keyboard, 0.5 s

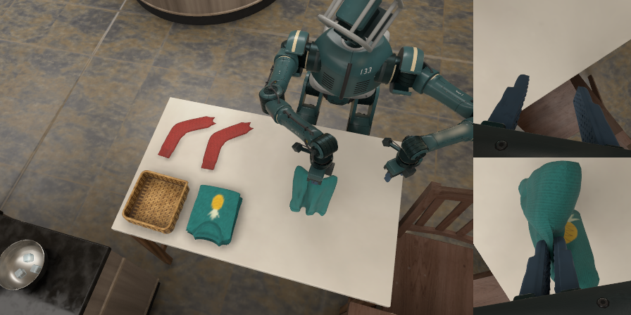R 175 1151 503, -2 100 -7, 37 7 93, 7. L 473 1243 550, 0 100 0, 92 0 40, 50. Base. Camera 1407, -7 88 46, 100 8 0

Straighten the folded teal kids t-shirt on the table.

R> r4 w2 x2
